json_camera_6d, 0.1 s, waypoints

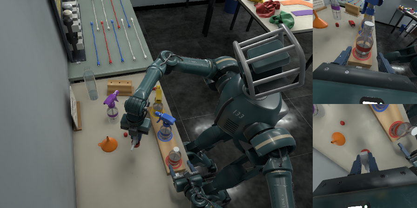R -85 139 998, -5 63 77, 97 21 -11, 20. L 105 277 1061, -26 -47 85, 96 -17 20, 76. Base. Camera 1087, 4 -63 -78
{"right": {"position": [-0.085, 0.139, 0.998], "rotation": [0.229, -0.747, 0.624, 0.972, 0.208, -0.107], "gripper": 0.020}, "left": {"position": [0.105, 0.277, 1.061], "rotation": [-0.052, -0.868, -0.495, 0.964, -0.173, 0.203], "gripper": 0.076}, "base": [0.000, 0.000, 0.000]}

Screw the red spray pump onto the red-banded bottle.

{"right": {"position": [-0.044, 0.147, 0.995], "rotation": [-0.610, -0.632, 0.477, 0.791, -0.450, 0.415], "gripper": 0.000}, "left": {"position": [0.105, 0.277, 1.061], "rotation": [-0.051, -0.872, -0.487, 0.964, -0.170, 0.204], "gripper": 0.076}, "base": [0.000, 0.000, 0.000]}
